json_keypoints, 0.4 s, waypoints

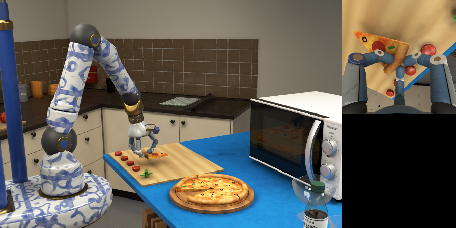R 410 157 48, 18 1 -98, -98 1 -18, 18, tips 0 -20 132, 12 10 131, -12 10 131. Base. Camera -159 -1321 579, 41 88 -22, 90 -43 -2
{"arm": {"points": [389.0, 156.1, 166.0, 428.8, 156.8, 51.2, 391.6, 157.2, 44.5], "thumb": [0.0, -19.5, 131.6], "index": [11.5, 9.9, 130.9], "middle": [-12.4, 10.0, 130.8]}, "base": [0.0, 0.0, 0.000]}

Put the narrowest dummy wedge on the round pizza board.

{"arm": {"points": [389.1, 156.7, 170.7, 421.4, 157.5, 54.6, 398.9, 157.7, 50.6], "thumb": [0.0, -12.1, 127.6], "index": [9.5, 1.0, 126.9], "middle": [-10.4, 1.9, 127.8]}}
